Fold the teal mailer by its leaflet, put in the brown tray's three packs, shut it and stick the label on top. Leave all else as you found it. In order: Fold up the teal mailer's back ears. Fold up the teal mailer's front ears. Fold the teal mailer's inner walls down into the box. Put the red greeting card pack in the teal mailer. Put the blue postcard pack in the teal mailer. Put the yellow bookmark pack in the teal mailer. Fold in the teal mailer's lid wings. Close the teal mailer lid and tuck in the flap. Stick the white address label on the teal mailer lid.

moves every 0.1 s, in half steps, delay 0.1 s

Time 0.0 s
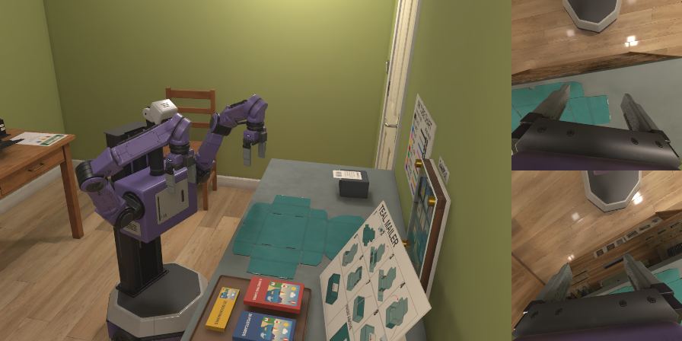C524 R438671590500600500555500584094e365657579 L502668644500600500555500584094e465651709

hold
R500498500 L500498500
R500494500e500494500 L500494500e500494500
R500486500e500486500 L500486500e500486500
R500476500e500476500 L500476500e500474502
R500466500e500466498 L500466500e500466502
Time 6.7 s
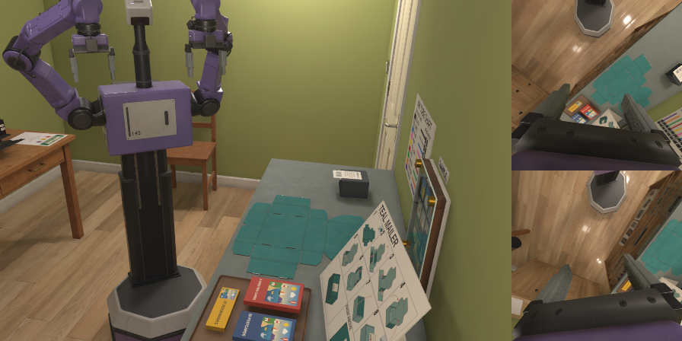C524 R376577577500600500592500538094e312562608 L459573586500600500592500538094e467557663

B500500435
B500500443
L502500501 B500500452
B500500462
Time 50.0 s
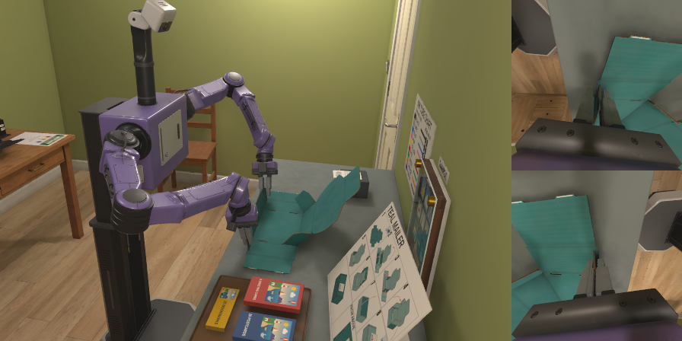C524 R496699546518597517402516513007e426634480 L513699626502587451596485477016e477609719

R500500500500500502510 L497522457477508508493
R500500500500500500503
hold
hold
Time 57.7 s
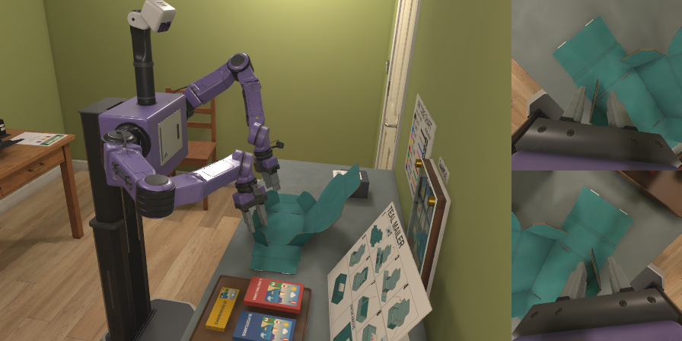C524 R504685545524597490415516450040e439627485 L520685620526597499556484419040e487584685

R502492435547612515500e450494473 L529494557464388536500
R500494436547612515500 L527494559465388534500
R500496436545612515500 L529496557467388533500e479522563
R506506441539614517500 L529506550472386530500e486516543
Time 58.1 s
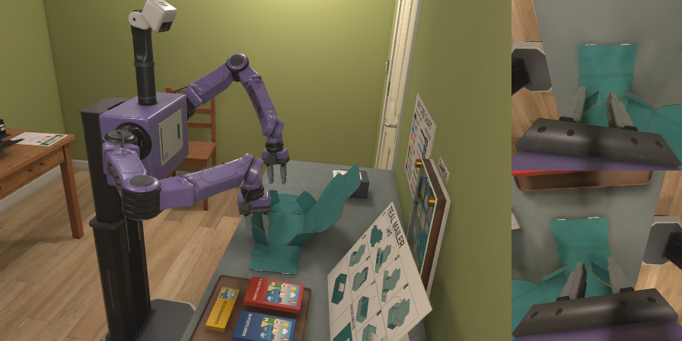C524 R504684535514599505402513514040e432626481 L525684629510599490595487471040e484586696

R512518448529616517500 L531518542481384530500e496510517
R515530455520618522500 L534530535490382527500e507500488
R518538458514620523500 L536538530497382528500
R521542460512620524500 L536542528501382527500
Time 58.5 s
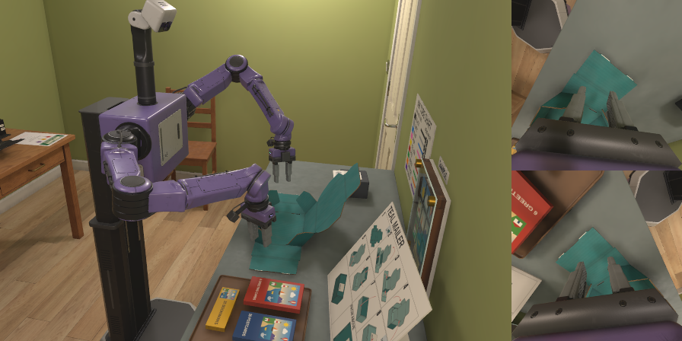C524 R506687526510599514431497572040e427625479 L530687636503598483593503537040e483588701

R521542460510620524500e518504508 L535542526502380526500
R519542462510620524500e521506509 L535542526502380526500
R518540465508612525500e517508508 L533540525502386526500
R514528474506582517500 L523528519502418518500
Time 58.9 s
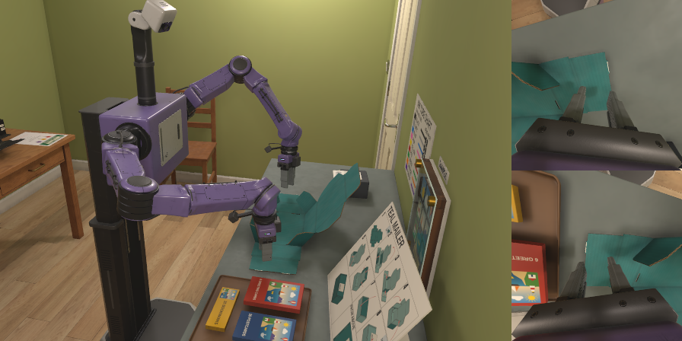C524 R509694520505599515493486599040e430626480 L536694640499599485548514587040e487588693

R507516486 L513516511
hold
hold
L498498500500500500500
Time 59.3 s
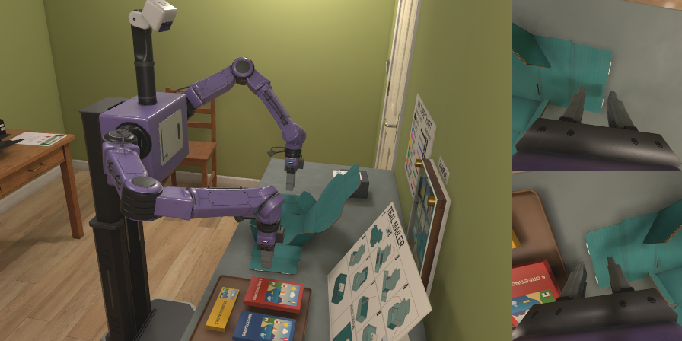C524 R511697517503599516521484596040e431626481 L538697642497599485521515596040e489588689

R500500500
hold
R506510500 L500510500
R513526501500496500500 L496526501500496500500
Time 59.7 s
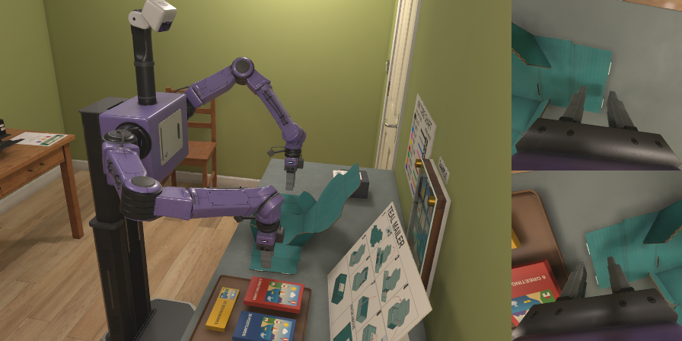C524 R511697517503599516521484596040e431626481 L538697642497599485521516596040e489588689

R519540501500494500500 L495542503500494500500
R525550502500492500500 L495550503500492500500
R525544508496494501500 L495544497502494500500e513520486
R518528520490496501500 L493530481508496498500e512508466
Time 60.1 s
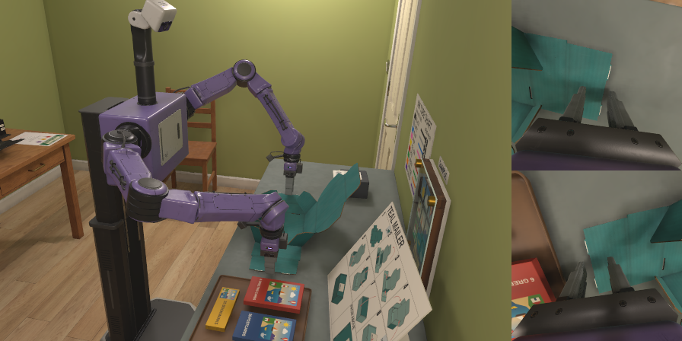C524 R514703517503599516518484597040e434628483 L538703642497599485518515597040e490591688

R511512526488498501500 L494514475510498498500
R505506521492500500500 L494508477508500498500
R505500511 L496502484
R503490505 L499492490
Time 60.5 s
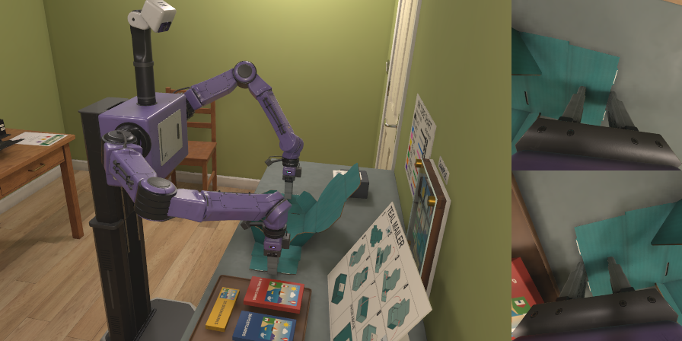C524 R515705520502600510517490598041e439629485 L537705640499600490517510598041e492591683

R504478509 L499478488496500501500
R501464514506500499500 L499464486494500501500
R502454522508500498500 L495454481492500502500
R503446530512500497500 L493448471488500503500
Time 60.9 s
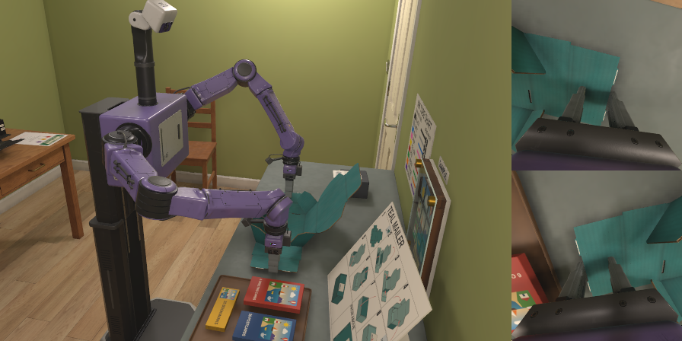C524 R516702520502600509518490598042e439628485 L537702639498600491517510598042e491589682

R506446540512498499500 L492446461488500501500
R508448548514500499500e502492501 L492448451486500501500
R506466540516500498500 L494464460484500502500
R501494512520500497500 L499492486479500505500
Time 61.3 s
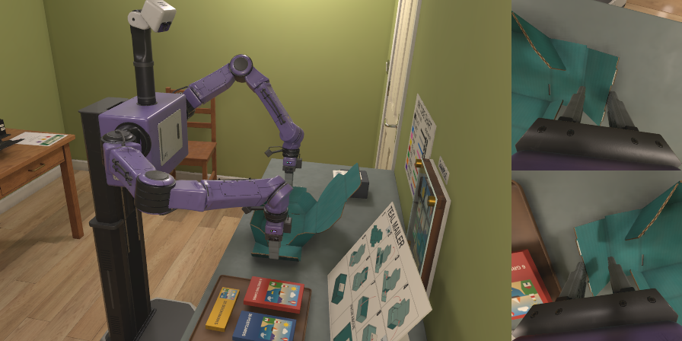C524 R517693526503599514518486597041e439624485 L536693634498599486517514597041e488585684

R498516482526500496500 L504514516475500506500
R494528468532500494500 L506526532468500506500
R493524465537500493500 L505526538462500505500
R492514461543500491500 L506516542456500507500e478582609
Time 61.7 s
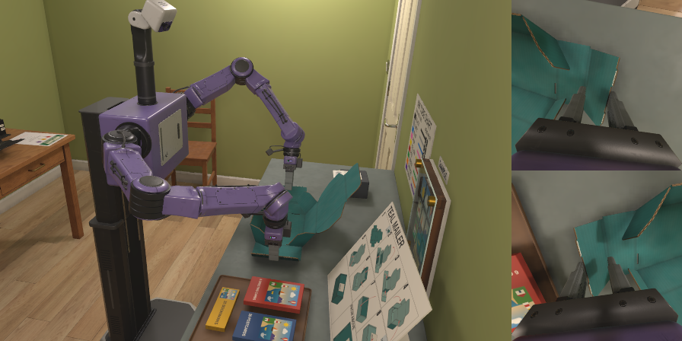C524 R516695524505596528517472594040e436627483 L536695636495596472517528594040e488589692

R493504463537500493500 L507504537462500505500
R495498472526500496500 L505498528474500504500
hold
L501500504
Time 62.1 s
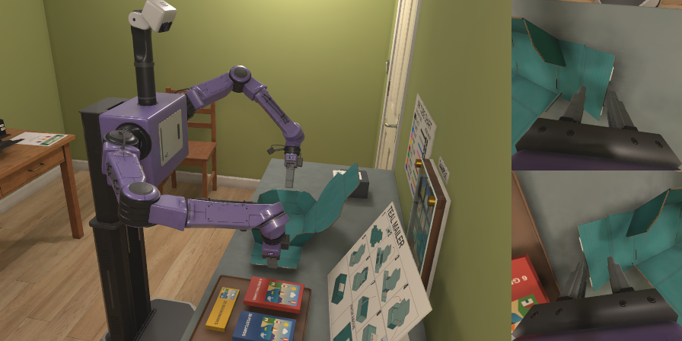C524 R515696518508589546516454587040e430630481 L537696642492589454516546587040e485600707

hold
hold
R500520498 L498520499
R500534500 L497534497
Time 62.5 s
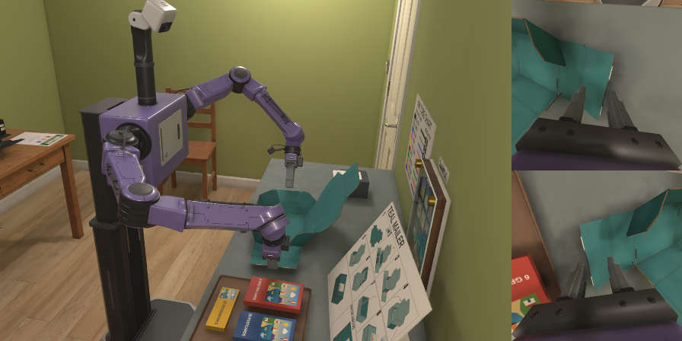C524 R515696518508588547516453587040e429630480 L537696642492588454516547587040e484601708

R504532516502500500500 L495530481498498500500
R508510533506500499490 L495508464496500501490
R509478545508500498500 L492476452492500500500
R508454549508500498500 L489456449492500500500
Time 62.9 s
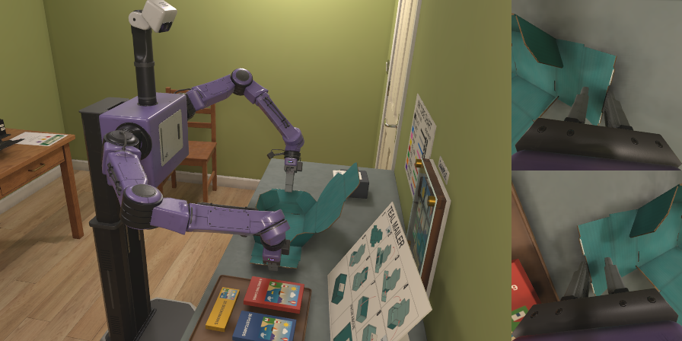C524 R516700520508588548515452586030e431632481 L537700639491588453515548586030e486603706

R508454556502500500500e509494504 L489454447496500501500
R509468551493500498486e516494506 L489468449506500499486
R506492532473504492500e504490501 L494492468526500496500
R502510510455510485500 L497512488542500494500
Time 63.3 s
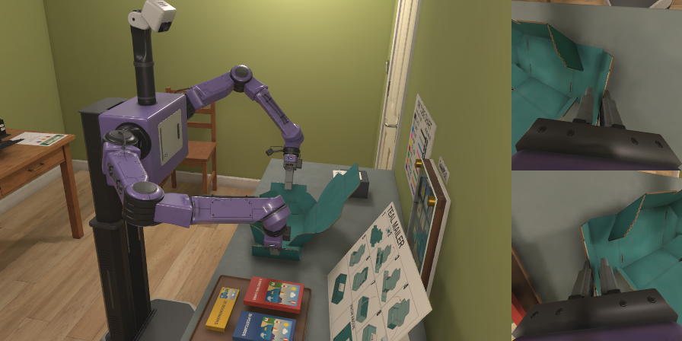C524 R517693528509588547515452586017e432630482 L535693631492587452515548586017e487599703

R500514500461510485500 L500514500538500495500
R499510496475506490484 L501510504524500496483
hold
hold
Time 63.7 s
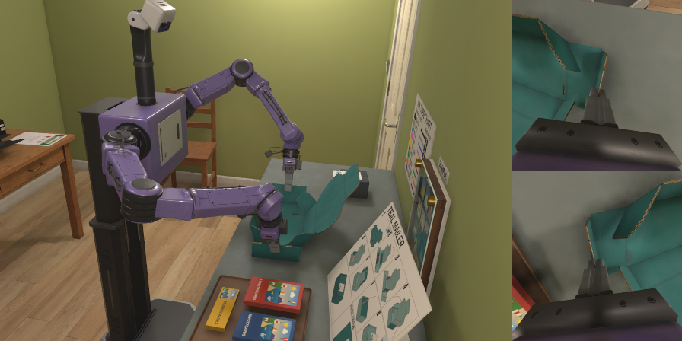C524 R517694528516594529517468593003e432628481 L535694630495595469517531594002e489591692

hold
hold
R500478516484500500500 L497478486516500498500e496472468
R498448533466500503500 L493450471530500495500
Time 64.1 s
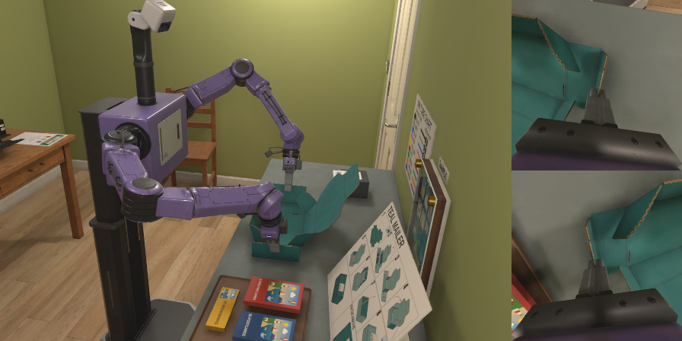C524 R517694528516595528517469594002e432628481 L535694630495595470517531594002e489590691

R503424553452500506500 L490428453539500492500
R507418568452498506500 L487422441537500493500
R512428581456498505500e591444568 L484430430530500495500
R518442595462498503500e590450578 L486442421520500497500
